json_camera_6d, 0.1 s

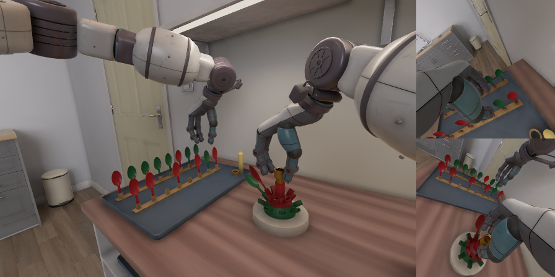R 165 77 483, 7 97 23, -47 -18 87, 39, tips 21 28 153, 33 87 155, 9 88 154. L -14 0 765, 9 97 22, 76 8 -64, 37, tips 21 -29 153, 34 -87 154, 9 -87 154. Base. Camera 323, -7 -97 -23
{"right": {"position": [0.165, 0.077, 0.483], "rotation": [-0.882, 0.167, -0.440, -0.466, -0.175, 0.867], "gripper": 0.039, "thumb": [0.021, 0.028, 0.153], "index": [0.033, 0.087, 0.155], "middle": [0.009, 0.088, 0.154]}, "left": {"position": [-0.014, 0.000, 0.765], "rotation": [0.643, -0.225, 0.732, 0.760, 0.077, -0.645], "gripper": 0.037, "thumb": [0.021, -0.029, 0.153], "index": [0.034, -0.087, 0.154], "middle": [0.009, -0.087, 0.154]}, "base": [0.000, 0.000, 0.000]}

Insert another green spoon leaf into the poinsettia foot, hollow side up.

{"right": {"position": [0.165, 0.076, 0.483], "rotation": [-0.876, 0.169, -0.453, -0.478, -0.173, 0.861], "gripper": 0.039, "thumb": [0.021, 0.028, 0.153], "index": [0.033, 0.086, 0.155], "middle": [0.009, 0.088, 0.154]}, "left": {"position": [-0.014, 0.018, 0.775], "rotation": [0.648, -0.232, 0.726, 0.758, 0.102, -0.644], "gripper": 0.037, "thumb": [0.021, -0.029, 0.153], "index": [0.034, -0.087, 0.154], "middle": [0.009, -0.087, 0.154]}, "base": [0.000, 0.000, 0.000]}
